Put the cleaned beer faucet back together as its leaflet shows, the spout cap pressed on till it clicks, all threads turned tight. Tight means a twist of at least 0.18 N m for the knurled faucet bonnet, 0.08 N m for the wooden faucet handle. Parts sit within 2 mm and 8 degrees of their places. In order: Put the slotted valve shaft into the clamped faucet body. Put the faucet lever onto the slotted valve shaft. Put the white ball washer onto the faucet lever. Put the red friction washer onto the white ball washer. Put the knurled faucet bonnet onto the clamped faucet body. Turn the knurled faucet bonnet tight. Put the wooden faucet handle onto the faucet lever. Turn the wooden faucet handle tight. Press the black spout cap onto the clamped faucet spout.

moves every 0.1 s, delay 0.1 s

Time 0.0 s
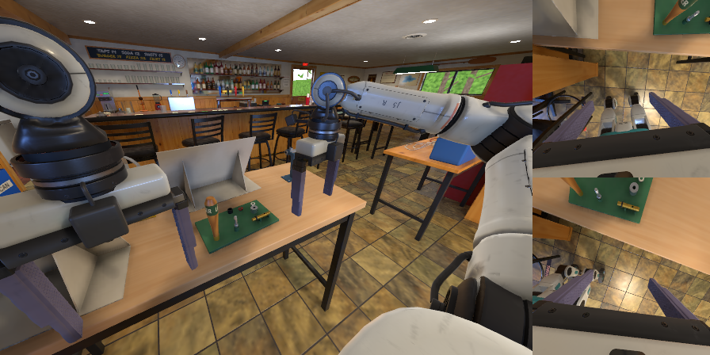C527 R532569348500600500575500566128e598518316 L457567288500600500575500566128e410509230 E459526

hold
B500500498
B500500493
B500500485
B500500477
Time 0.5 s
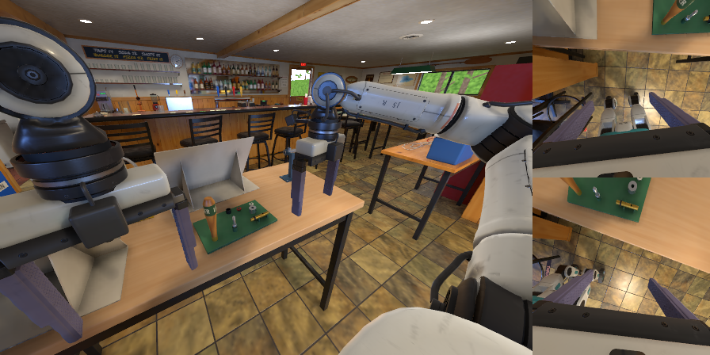C527 R532569348500600500575500566128e598518317 L457567288500600500575500566128e410509230 E459526

R501500500 B500500470
B500500464
L501500500 B500500457
R501500500 B500500451
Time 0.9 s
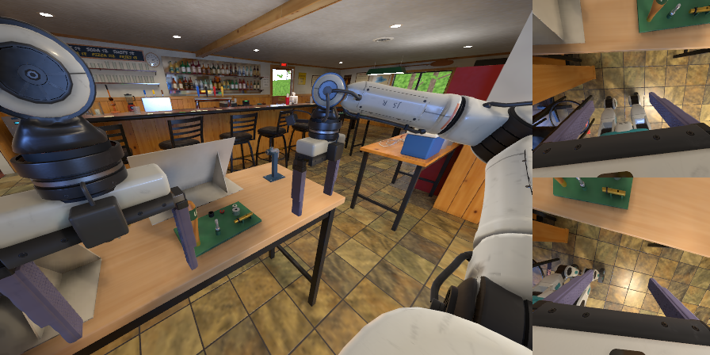C527 R532569348500600500575500566128e598518316 L457567288500600500575500566128e410509231 E459526

B500500445
B500500440
L500500501 B500500435
B500500431
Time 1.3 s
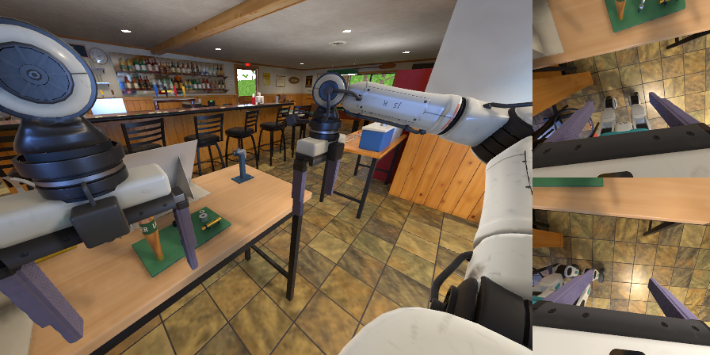C527 R533569348500600500575500566128e599519316 L457567288500600500575500566128e410509231 E459526

B500500427
R501500500 B500500424
B500500422
B500500421
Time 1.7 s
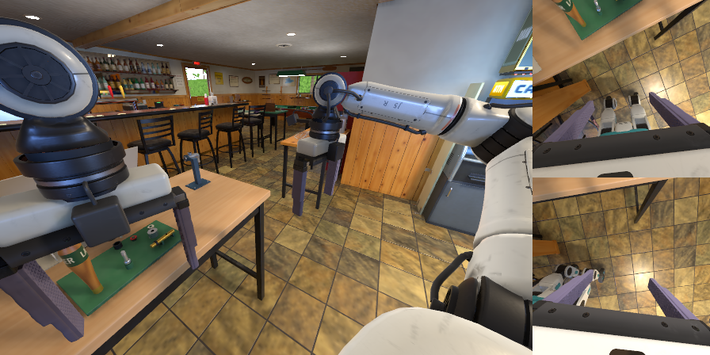C527 R533569348500600500575500566128e599519316 L457567288500600500575500566128e410509231 E459526

B500500419
B500500419
L501500500 B500500419
B500500420
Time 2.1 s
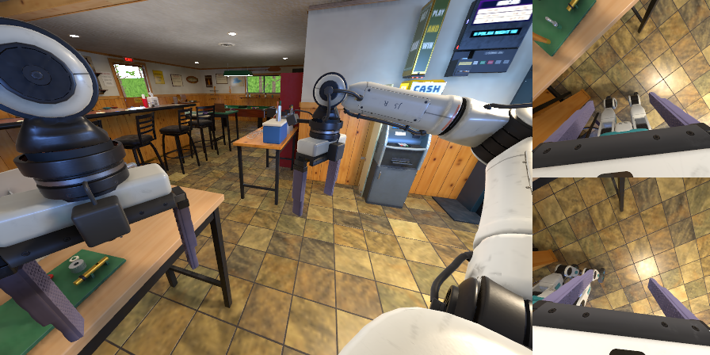C527 R533569348500600500575500566128e599519316 L457567288500600500575500566128e410509231 E459526

B500500422
B500500424
B500500427
B500500431
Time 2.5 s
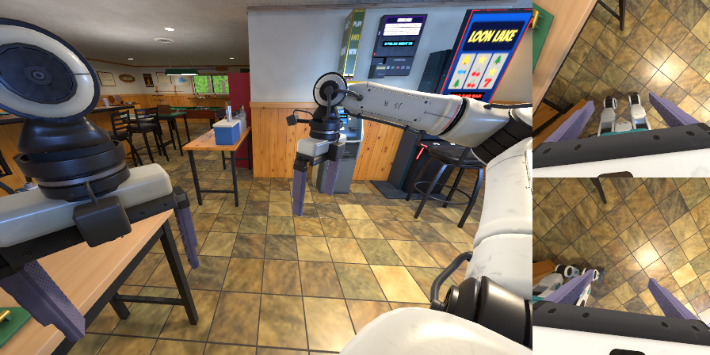C527 R533569348500600500575500566128e599519316 L457567288500600500575500566128e410509231 E459526

B500500435
B500500440
B500500445
R499500500 L499500499 B500500451
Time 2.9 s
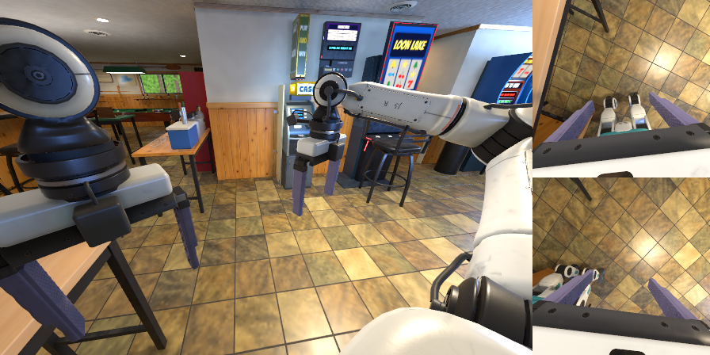C527 R533569348500600500575500566128e599519316 L457567288500600500575500566128e410509231 E459526

B500500457
B500500464
B500500470
B500500477
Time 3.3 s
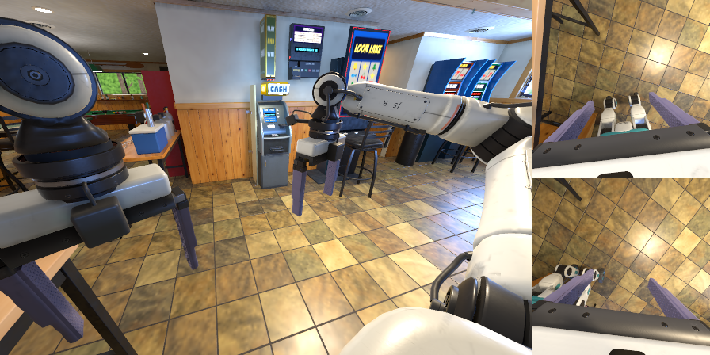C527 R532569348500600500575500566128e598519316 L457567288500600500575500566128e410509231 E459526

R499500500 B500500485
L499500500 B500500493
hold
hold
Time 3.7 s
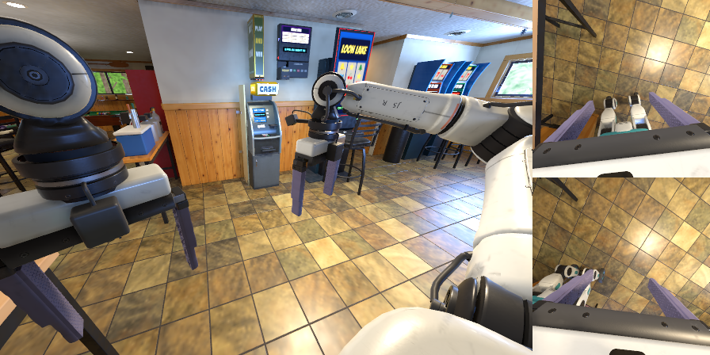C527 R532569349500600500575500566128e598518316 L457567288500600500575500566128e410509231 E459526

hold
hold
B502500500
B506500500
B513500499
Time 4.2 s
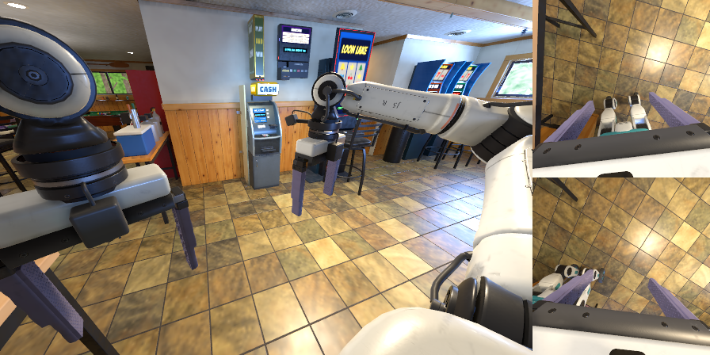C526 R532569349500600500575500566128e598518317 L457567288500600500575500566128e409509231 E459526

B521500498
B528500498
B534500498
B540500498
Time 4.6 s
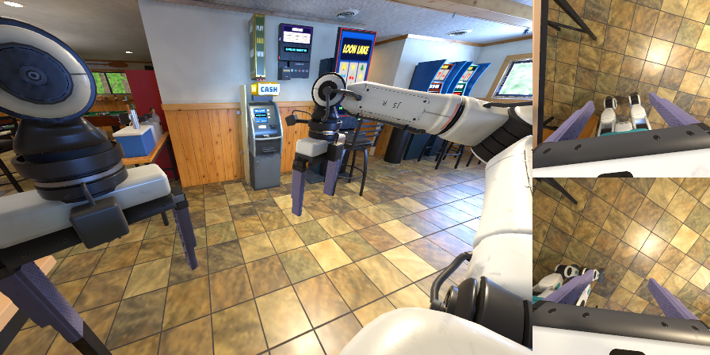C527 R532569349500600500575500566128e598518317 L457567288500600500575500566128e410509231 E459526

B546500497
B551500497
B556500497
B559500497
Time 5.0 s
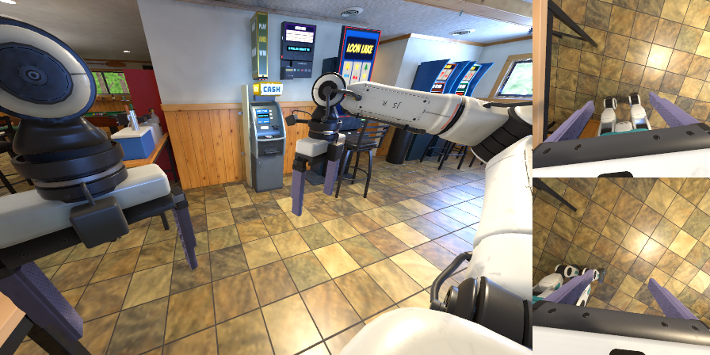C527 R532569349500600500575500566128e598518317 L457567288500600500575500566128e410509231 E459526

B563499496
B566499496
B568500496
B569500496
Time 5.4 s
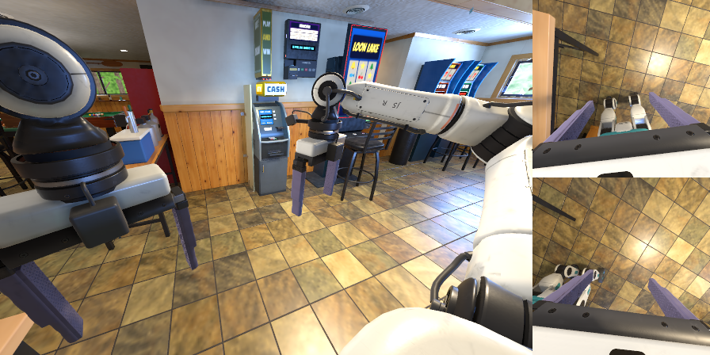C527 R532569348500600500575500566128e598518316 L457567288500600500575500566128e410509230 E459526

B569500496
B569500496
B569500495
B568499495
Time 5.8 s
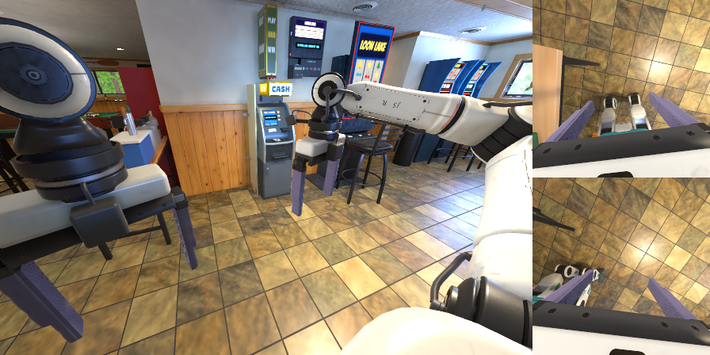C527 R532569349500600500575500566128e598518316 L457567288500600500575500566128e410509231 E459526

B565499496
B562500497
B559500497
B555500497
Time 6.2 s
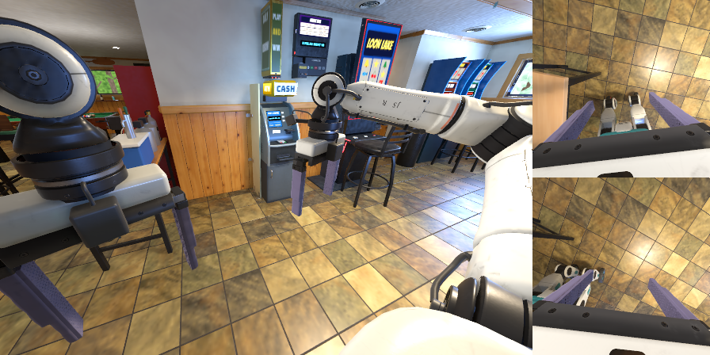C527 R532569349500600500575500566128e598518316 L457567288500600500575500566128e410509231 E459526

B550500497
B545500497
B539500497
B533500498
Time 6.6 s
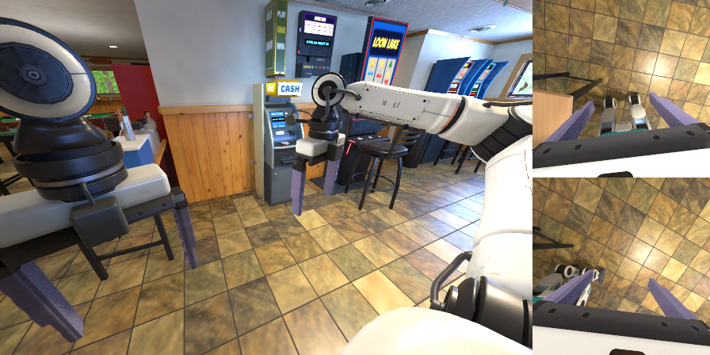C527 R532569348500600500575500566128e598518316 L457567288500600500575500566128e410509230 E459526

B527500499
B520500499
B513500499
B506500499
